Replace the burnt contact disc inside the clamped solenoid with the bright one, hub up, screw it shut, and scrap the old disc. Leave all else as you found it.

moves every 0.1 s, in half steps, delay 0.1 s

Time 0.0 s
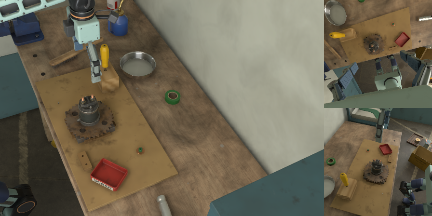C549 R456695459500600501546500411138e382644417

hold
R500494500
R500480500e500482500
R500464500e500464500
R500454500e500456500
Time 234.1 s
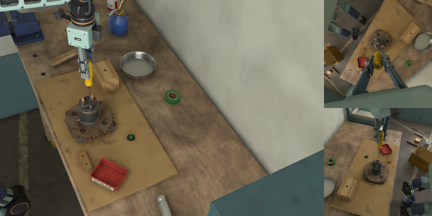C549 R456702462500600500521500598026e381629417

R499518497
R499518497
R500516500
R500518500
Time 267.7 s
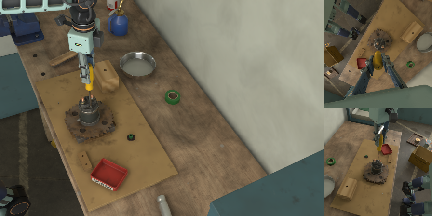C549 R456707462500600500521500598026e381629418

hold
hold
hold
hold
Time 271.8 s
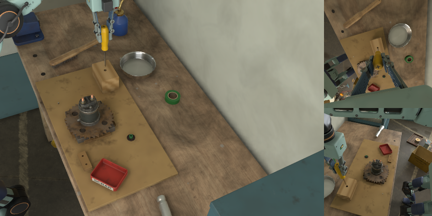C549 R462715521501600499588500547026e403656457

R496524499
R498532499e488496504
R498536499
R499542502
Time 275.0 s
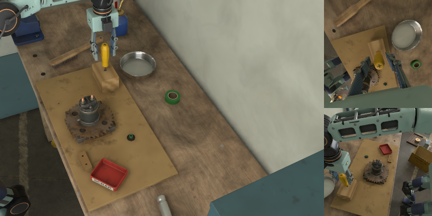C549 R462734521500600499588500547056e401656458

R500434500
R500444500
R500460500
R500482500
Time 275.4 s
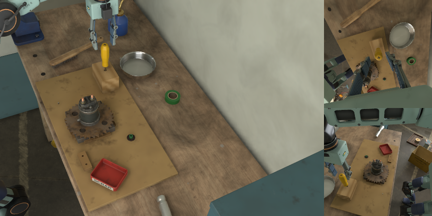C549 R462721521501600499588500547056e401655457

hold
R500500500
hold
hold
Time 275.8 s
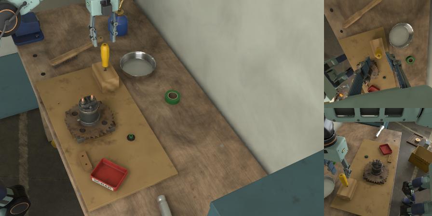C549 R462719520501600499588500547056e402655457

hold
hold
R493500480500500500460
R483500457
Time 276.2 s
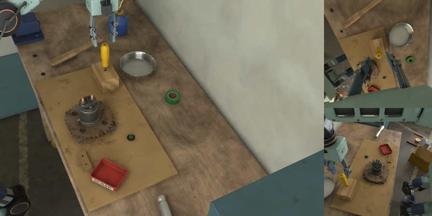C549 R462719520501600499588500547056e402655457

R473498433
R469502421
R469512415494500500500
R471520415489498500500
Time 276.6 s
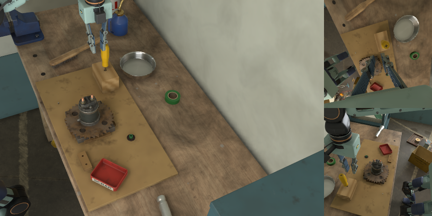C549 R457719508501600499588500547017e394644447

R472524420489496500500
R472526418489496500500
R472530418489496500500
R476536424488498502500
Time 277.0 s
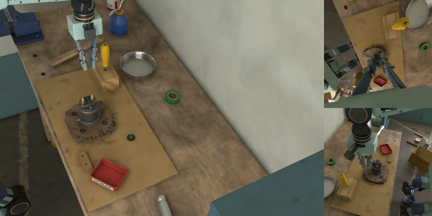C549 R450724490502600492587502549016e387636437

R489542442
R501548460496500500500
R504540474
R502528484e500502506
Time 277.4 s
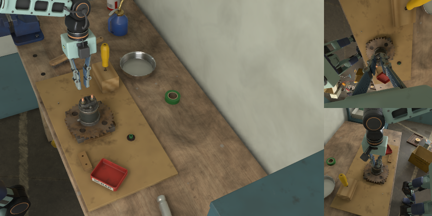C549 R448734476501599487587505549016e385634432

R503512493
R501504498
hold
hold
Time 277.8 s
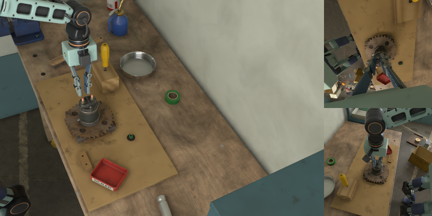C549 R448737474501599487587505549016e385634433

R499500502
hold
hold
hold
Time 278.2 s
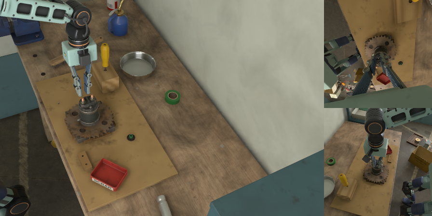C549 R448737474501599487587505549016e385634433

hold
hold
hold
hold
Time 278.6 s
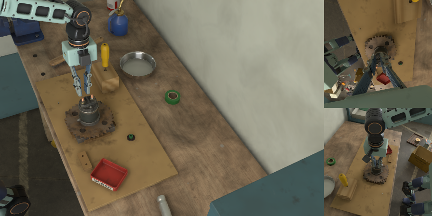C549 R448737474501599487587505549016e385634433

hold
hold
hold
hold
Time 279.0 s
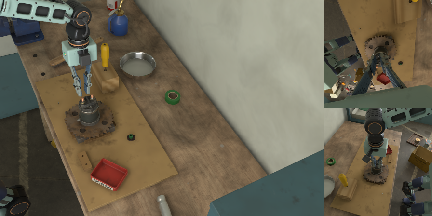C549 R448737474501599487587505549016e385634433

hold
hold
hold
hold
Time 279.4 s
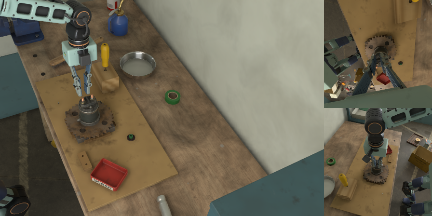C549 R448737474501599487587505549016e385634433

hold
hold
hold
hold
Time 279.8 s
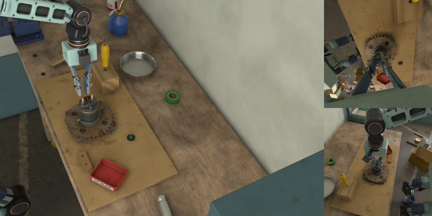C549 R448737474501599487587505549016e385634433

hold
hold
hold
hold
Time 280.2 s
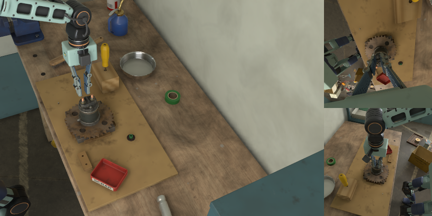C549 R448737474501599487587505549016e385634433

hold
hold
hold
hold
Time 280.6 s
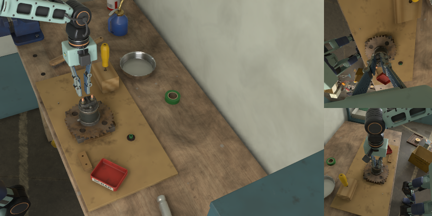C549 R448737474501599487587505549016e385634433

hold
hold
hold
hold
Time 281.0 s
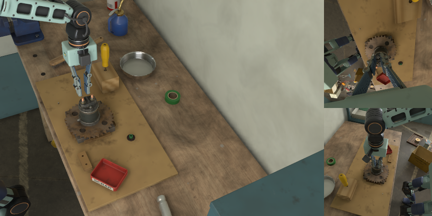C549 R448737474501599487587505549016e385634433

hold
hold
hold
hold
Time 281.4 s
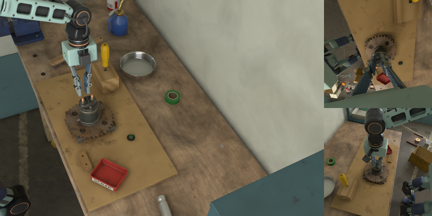C549 R448737474501599487587505549016e385634433

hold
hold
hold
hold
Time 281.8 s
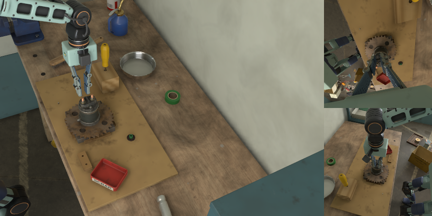C549 R448737474501599487587505549016e385634433

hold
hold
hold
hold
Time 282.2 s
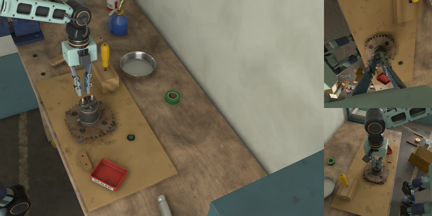C549 R448737474501599487587505549016e385634433

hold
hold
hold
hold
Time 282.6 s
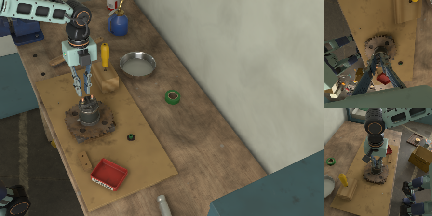C549 R448737474501599487587505549016e385634433

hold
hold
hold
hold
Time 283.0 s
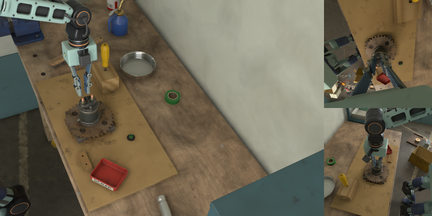C549 R448737474501599487587505549016e385634433

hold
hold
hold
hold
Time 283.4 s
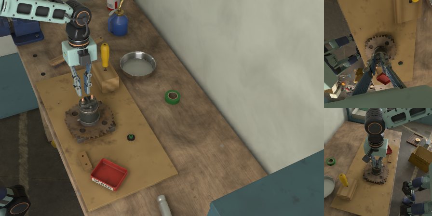C549 R448737474501599487587505549016e385634433

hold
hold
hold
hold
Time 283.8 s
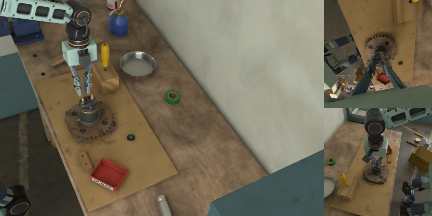C549 R448737474501599487587505549016e385634433

R500504500499498502500
R500508500499494502500
R501508498
R501508498499498502500
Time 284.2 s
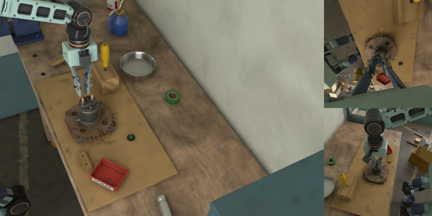C549 R448738474501599486586506551016e385634433

R501508498
R502508501
R500506500
R500504500
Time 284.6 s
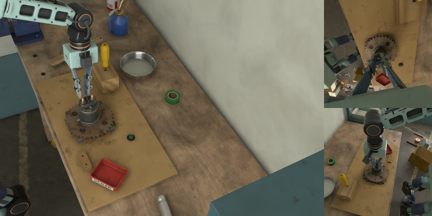C549 R448740474500599486585507552016e386635434

R501504498
R501504498
hold
R500502500
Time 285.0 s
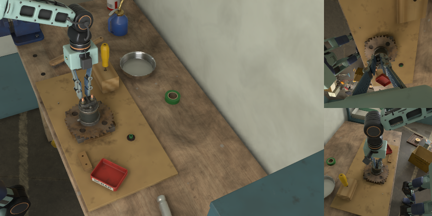C549 R448741474500599486585507552016e386635434

R500502500
hold
hold
hold
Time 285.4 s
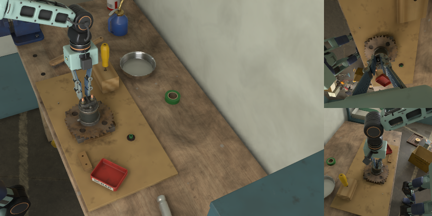C549 R448741474500599486585507552016e386635434

hold
hold
hold
hold
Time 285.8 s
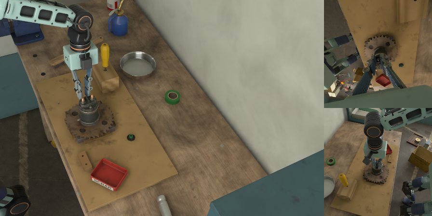C549 R448741474500599486585507552016e386635434

hold
hold
hold
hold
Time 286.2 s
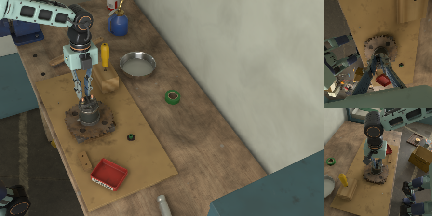C549 R448741474500599486585507552016e386635434

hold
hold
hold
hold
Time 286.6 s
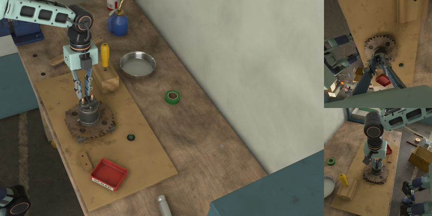C549 R448741474500599486585507552016e386635434

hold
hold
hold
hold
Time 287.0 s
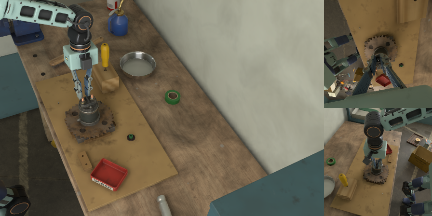C549 R448741474500599486585507552016e386635434

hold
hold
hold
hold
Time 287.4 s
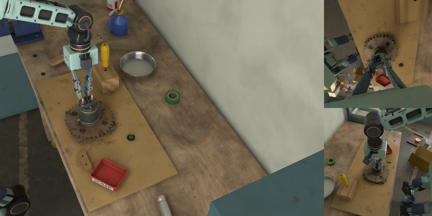C549 R448741474500599486585507552016e386635434

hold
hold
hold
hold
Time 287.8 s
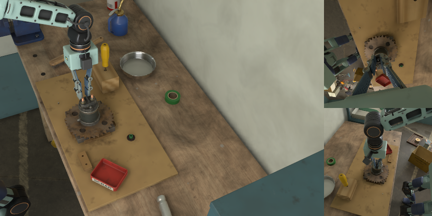C549 R448741474500599486585507552016e386635434

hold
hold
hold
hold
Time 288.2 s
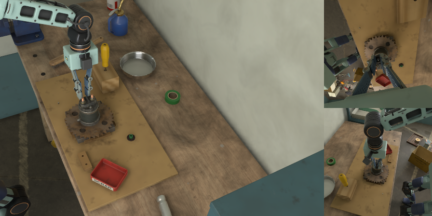C549 R448741474500599486585507552016e386635434

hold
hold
R500500500500500500492
hold
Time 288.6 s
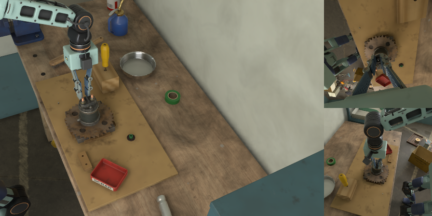C549 R448741474500599486585507552016e386635434

hold
hold
hold
hold
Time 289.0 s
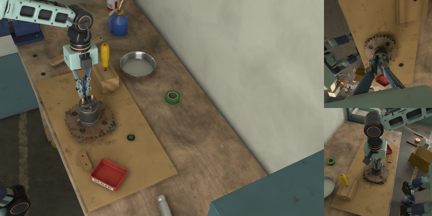C549 R448741474500599486585507552006e386635434

hold
hold
hold
hold
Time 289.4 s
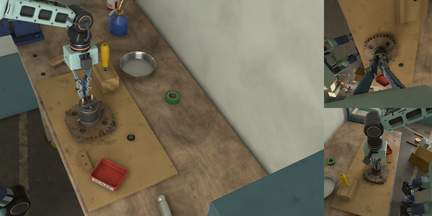C549 R448741474500599486585507552006e386635434

hold
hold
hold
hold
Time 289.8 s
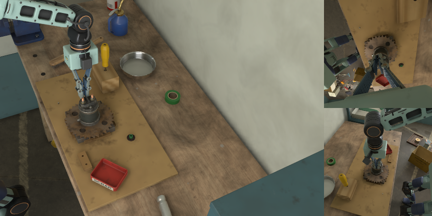C549 R448741474500599486585507552006e386635434

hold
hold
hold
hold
